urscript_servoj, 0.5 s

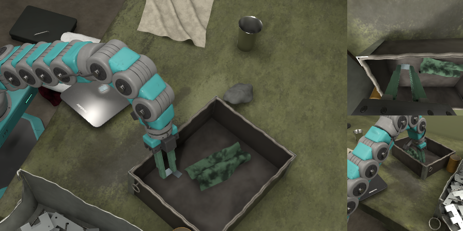R joints 8 17 1 1 -8 35 17, 753 -153 79, 28 -16 -95, 50 87 0, 23. Torso joints 204. Camera 930 -857 1341, -14 56 -81, 93 35 8
servoj([0.1404, 0.2978, 0.0098, 0.0211, -0.1355, 0.6155, 0.3054])
rq_move(183)
set_torso([0.204])

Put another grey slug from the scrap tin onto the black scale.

servoj([0.1193, 0.2116, -0.0043, 0.0851, -0.1307, 0.6068, 0.3326])
rq_move(255)
